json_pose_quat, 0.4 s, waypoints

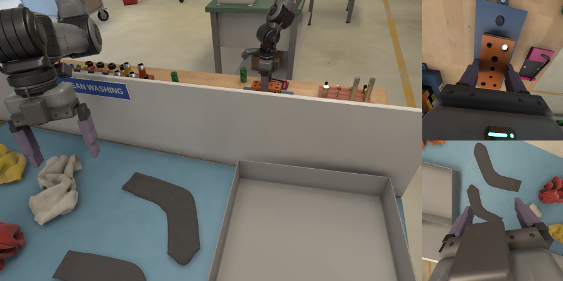R 598 -221 385, 24 0 -97, 0 -100 0, 94. L 9 352 85, 0 0 -100, -88 48 0, 56. Base. Camera 1017 15 727, -75 6 -66, 16 98 -9
{"right": {"position": [0.598, -0.221, 0.385], "rotation": [0.000, -0.992, 0.000, -0.122], "gripper": 0.094}, "left": {"position": [0.009, 0.352, 0.085], "rotation": [0.002, 0.508, -0.861, -0.001], "gripper": 0.056}, "base": [0.000, 0.000, 0.000]}

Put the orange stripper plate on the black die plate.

{"left": {"position": [0.009, 0.353, 0.078], "gripper": 0.046}}
